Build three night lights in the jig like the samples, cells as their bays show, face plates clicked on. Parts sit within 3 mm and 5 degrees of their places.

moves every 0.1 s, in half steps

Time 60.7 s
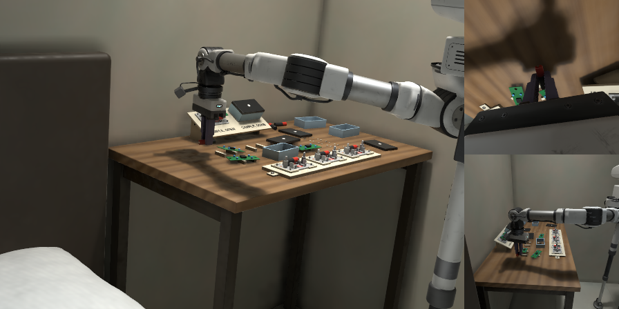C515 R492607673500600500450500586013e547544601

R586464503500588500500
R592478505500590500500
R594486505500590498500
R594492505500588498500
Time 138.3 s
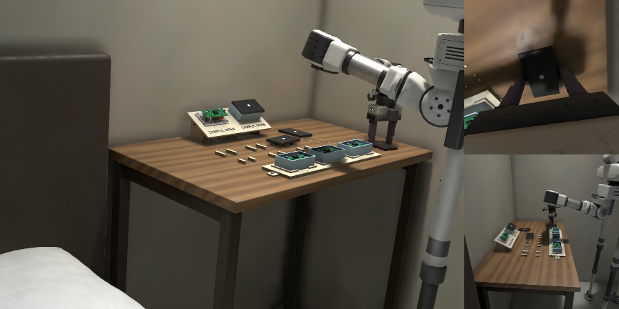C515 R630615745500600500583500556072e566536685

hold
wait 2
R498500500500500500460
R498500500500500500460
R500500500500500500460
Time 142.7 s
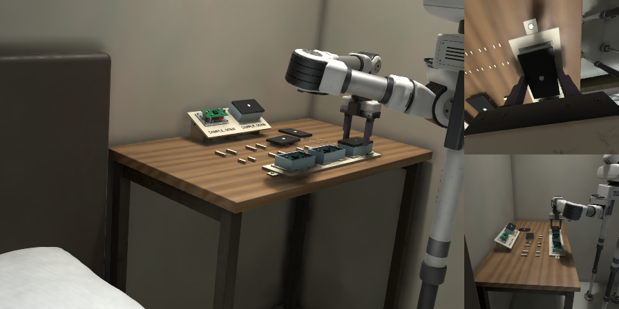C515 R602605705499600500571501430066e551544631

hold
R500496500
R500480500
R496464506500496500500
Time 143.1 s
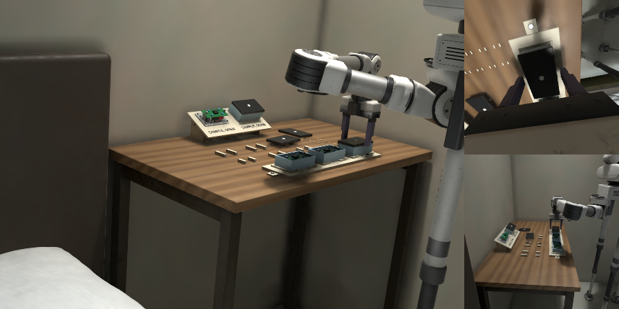C515 R602604705499600500571500430072e551544631

R478466534500476498500
R455480564500454498500
R441496585498438500500
R437502591500432500500
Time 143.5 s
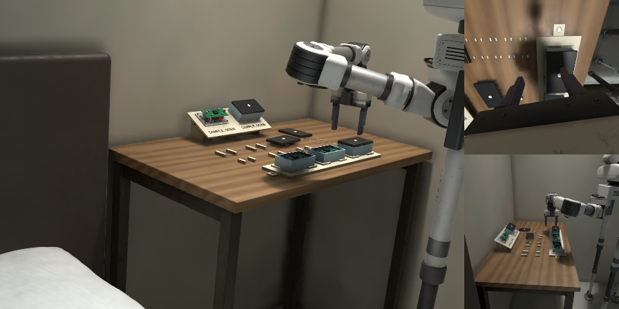C515 R596599714500600500584500446072e552540636

R435506595500430500500
R435506595500430502500
R435508595500430502500
R435508593500430502500
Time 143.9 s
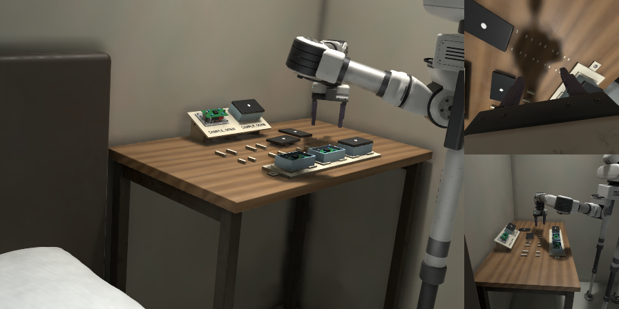C515 R581601735500600499600500497072e553538649

R435510593500430500500e509510568
R437514593500432502500e513514574
R439524591500434502500
R443532583500436502500
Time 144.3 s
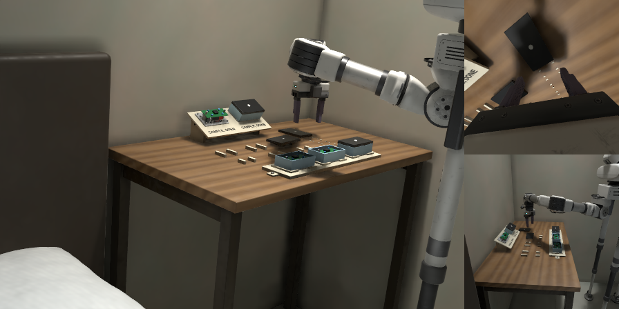C515 R568603753500600499590500543072e555541664

R457536560502448500500
R476536534502464502500
R490526514502482502500
hold
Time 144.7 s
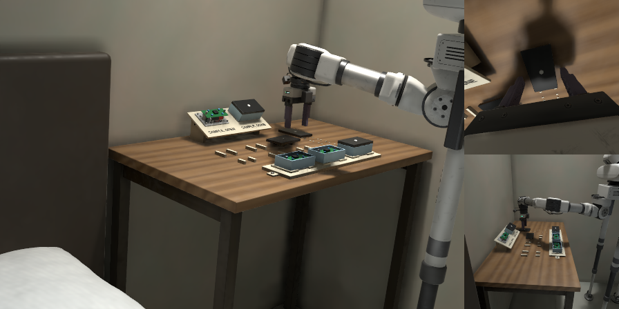C515 R562610762500600500575500566072e557544672

R500502500500498500500
hold
R500500500
R500504500500502500500
R500512500
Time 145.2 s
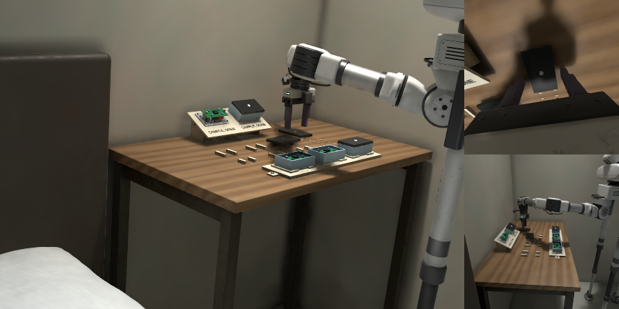C515 R562610762500600500574500567072e557545672

R500518500500502500500
R500520500
R500518500
R500514500
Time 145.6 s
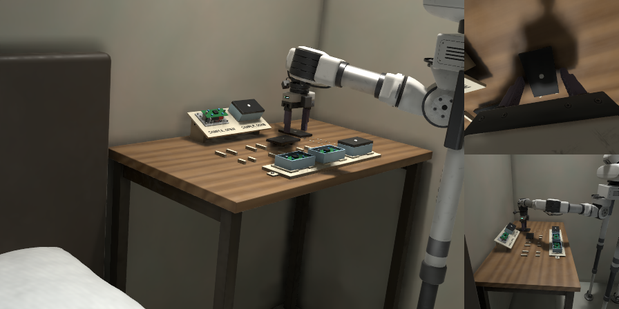C515 R562614762500600500575500566072e557546672

R500508500
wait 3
R500500500500500500460
R500500500500500500460
R500500500500500500460
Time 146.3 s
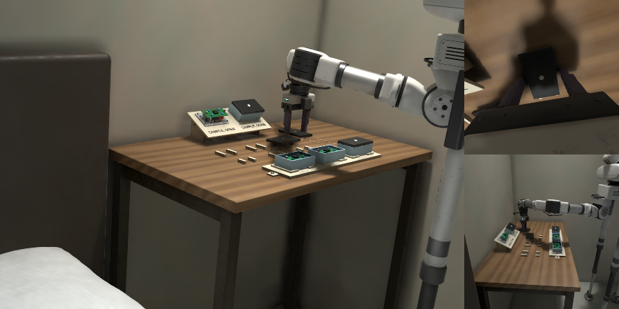C515 R562615762500600500575500566072e557547672

hold
R500500500500500500460
R500500500500500500490
R500490496500506500490
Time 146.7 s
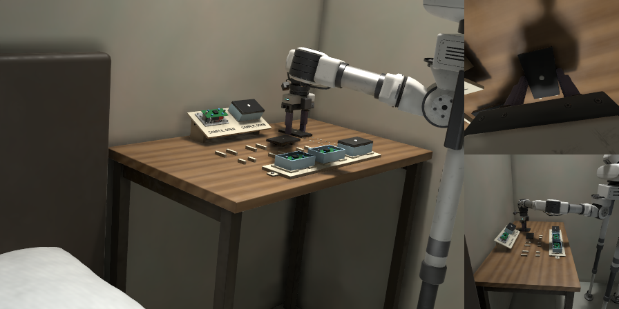C515 R562615762500600500575500566058e557547672

R500470490500516500490
R504452470502530500500
R511444440502542500500
R515450412500552500500
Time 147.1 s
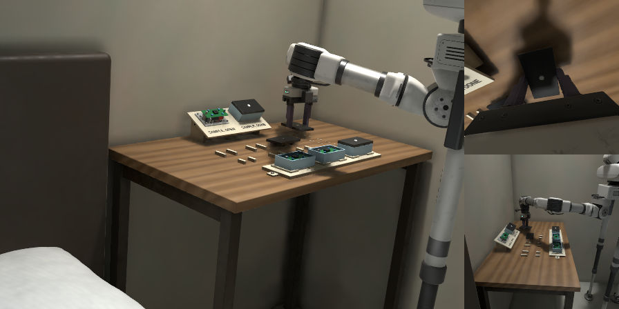C515 R563608758500600500584500555058e555543665

R517462396500556500500
R519478388500556500500
R519488386498556498500
R521494386498556498500
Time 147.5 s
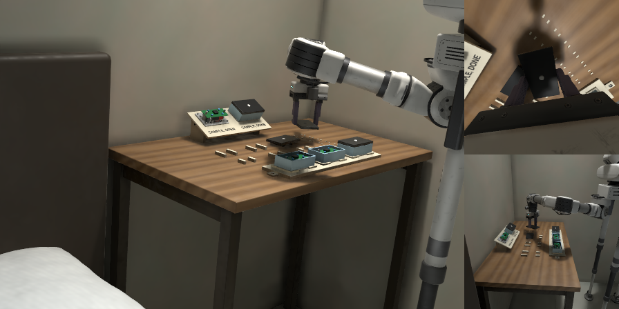C515 R567602737499600501598501520058e552539645

R521496386498558498500
R521496384500558500500
R519494384500556500500
R519496386500556500500
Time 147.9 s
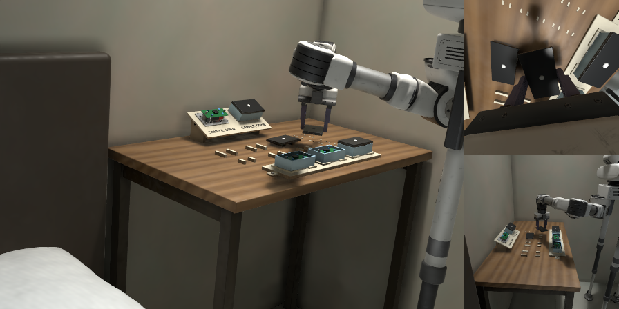C515 R571600711499600501597501475058e553540622

R521498386498556498500
R521498386498556498500
R519498390498556498500
R517504408500546500500
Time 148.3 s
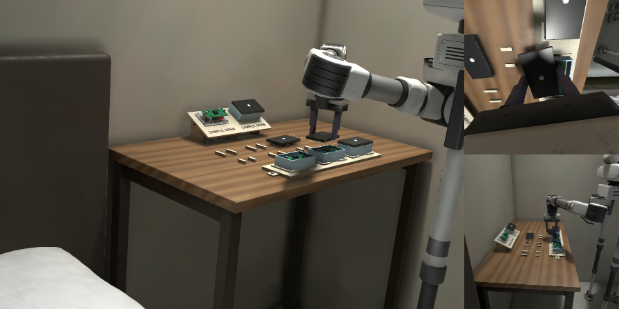C515 R575600689500600500580500440058e560543600

R513512438500530500500
R506514468498516500500
R500510488
hold
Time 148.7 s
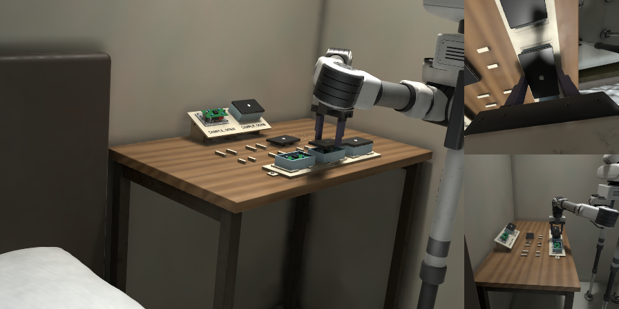C515 R577602680500600500570500429058e564546591

R500500500
hold
hold
R500504500
R502508500
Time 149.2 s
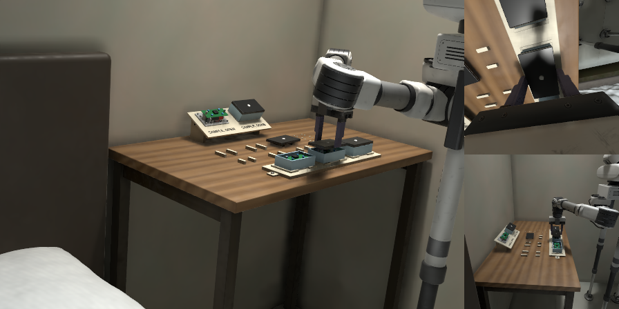C515 R577602680500600500571500429058e564546591

R502512500
R500514500
R500518500
R500522500
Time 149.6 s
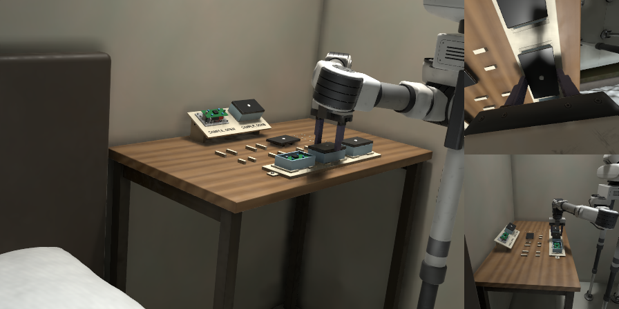C515 R577604680500600500570500429058e564548591

R500528500500500500500
R500534500
R500536500
R500532500
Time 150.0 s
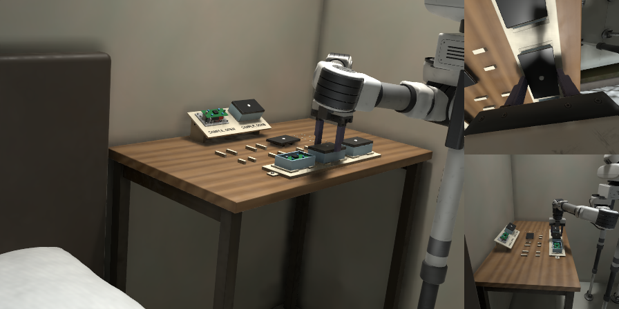C515 R577605680499600500571501429058e564548591

R500518500
R500506500
R500502500
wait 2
R500502500500500500514
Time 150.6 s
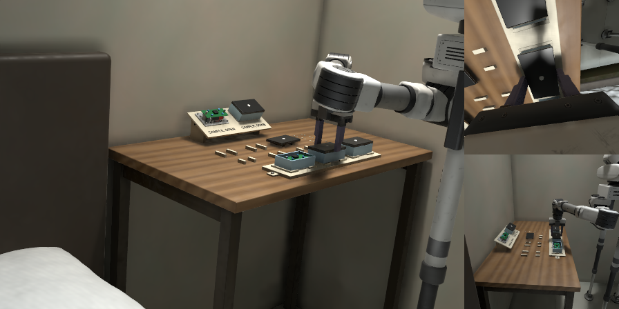C515 R577605680500600500571501429058e564548591

hold
hold
hold
hold
hold
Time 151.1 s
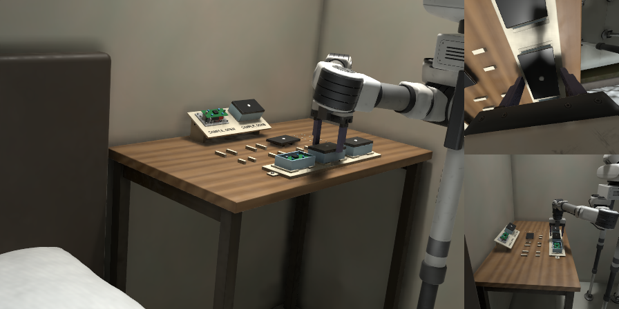C515 R577605680500600500570501429072e564548590

R500498500
R498480502
R494464510
R474470542500498500500e478488544
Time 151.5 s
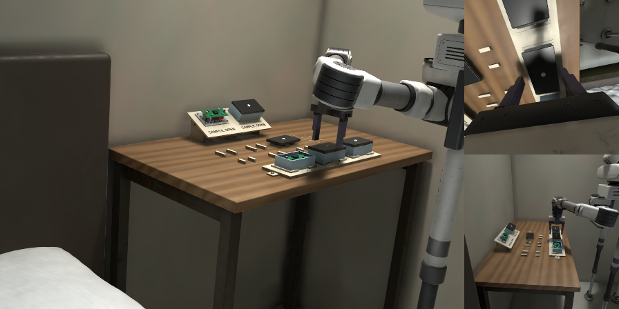C515 R576601682499600500571501429072e564546591

R453490575500496498500e461494578
R441504599500494498500e453502597
R437508603500494500500
R437510603
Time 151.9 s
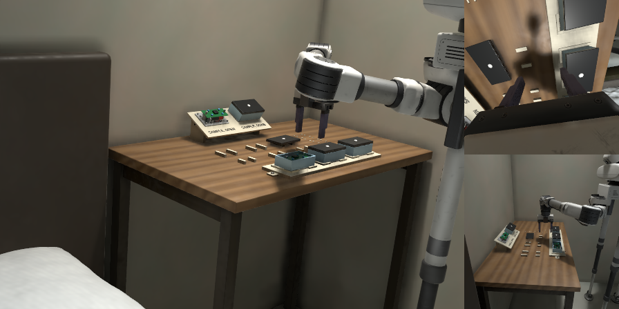C515 R566601698500600500573500432072e556546608

R437514601500496500500
R439518599500494500500
R443520593
R455524574502496502500
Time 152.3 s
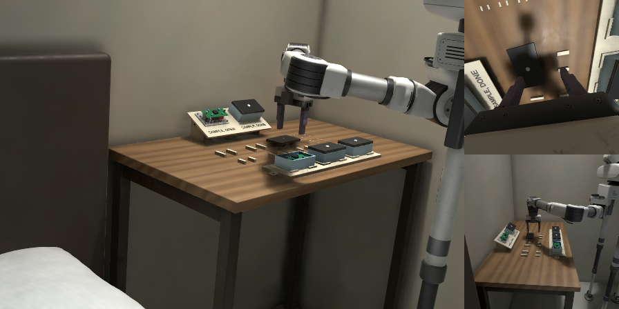C515 R553604720501600499575499434072e551547628

R469524548
R484518522
R494506508
hold
R500500500500500500500
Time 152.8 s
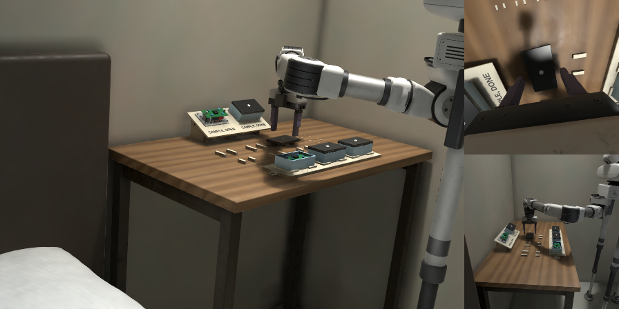C515 R550607724500600500576500435072e550549634

hold
hold
R500512500
R500522502
